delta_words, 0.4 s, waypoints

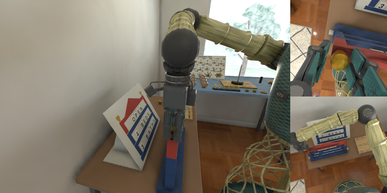R 81 254 342, 0 100 1, 36 -1 93, 41. Camera 515, -1 39 92, 100 2 0

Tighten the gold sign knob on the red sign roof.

R right 0 tipaway 0 close 25
